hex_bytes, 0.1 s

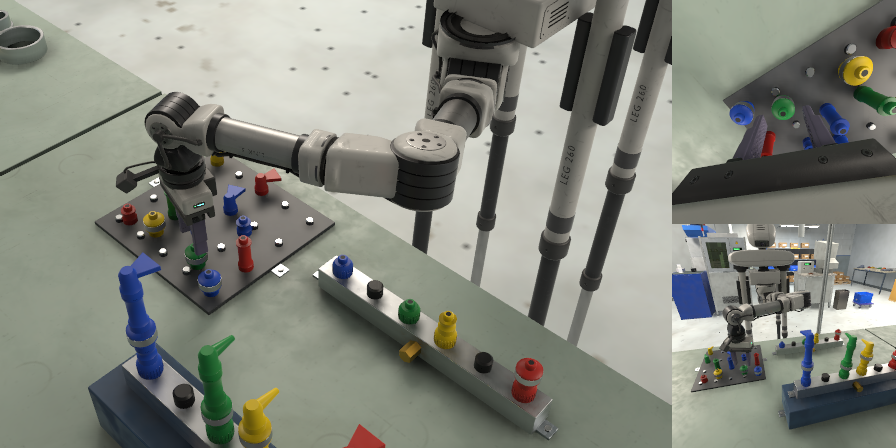R -229 901 958, 0 100 -1, -50 1 87, 51. Base. Camera 966, 0 67 74, 100 0 0

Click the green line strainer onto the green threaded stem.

803806875800800800897800800800
